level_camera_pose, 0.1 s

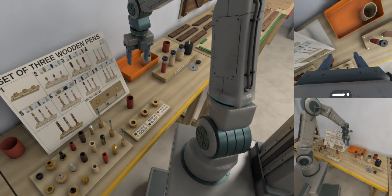R -16 469 661, -2 100 5, 88 0 47, 69. Base. Camera 1495, 4 73 68, 100 -5 0
R496617415498600505588500547069 B500500500

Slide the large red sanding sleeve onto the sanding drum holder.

R488612402498600506593500536069
